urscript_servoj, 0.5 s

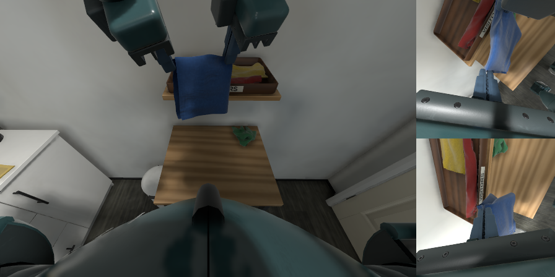R joints 117 26 -73 110 -88 100 155, 415 -42 502, 53 9 -84, -79 -31 -53, 2. L joints 133 34 -85 120 102 -91 15, 374 73 503, 56 -8 -82, -80 -32 -51, 2. Torso joints 429. Base. Head 0 48. Camera 108 0 596, 67 0 -74, 0 -100 0
servoj([2.0449, 0.4489, -1.2727, 1.9123, -1.5443, 1.7501, 2.7118]) # right
rq_move(251) # right
servoj([2.3192, 0.5969, -1.4770, 2.0968, 1.7716, -1.5811, 0.2703]) # left
rq_move(251) # left
set_torso([0.429])
set_base([0.000, 0.000, 0.0000])
set_head([0.0011, 0.8375])

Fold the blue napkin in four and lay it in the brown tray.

servoj([2.0863, 0.4044, -1.2957, 1.8017, -1.6937, 1.7077, 2.7185]) # right
rq_move(248) # right
servoj([2.3217, 0.6255, -1.5012, 1.9933, 1.6190, -1.5503, 0.0217]) # left
rq_move(248) # left
set_base([0.000, 0.000, -0.0001])
set_head([0.0034, 0.8361])
